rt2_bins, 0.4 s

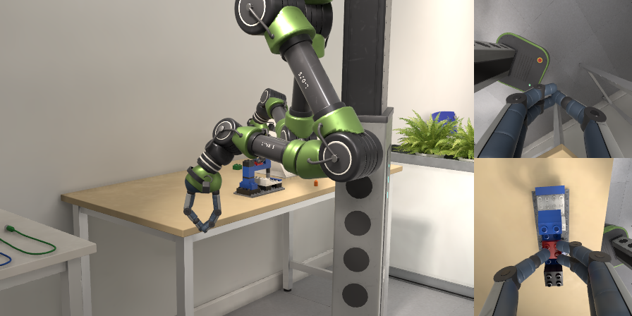R 336 -602 912, 0 -1 -100, -92 40 -1, 9, tips 0 -13 144, 12 13 145, -12 13 145. L 251 193 882, 0 0 -100, 94 35 0, 0, tips 0 6 144, 12 -3 146, -12 -3 146. Base. Camera -267 1553 1310, 30 -94 -17, -95 -30 0

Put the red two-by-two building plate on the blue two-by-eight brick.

0 128 127 135 128 128 128 255 128 128 128 128 128 128 128 128 128 128 128 128 128 128 128 255 128 128 128 128 128 128 128 128 128 128 128 128
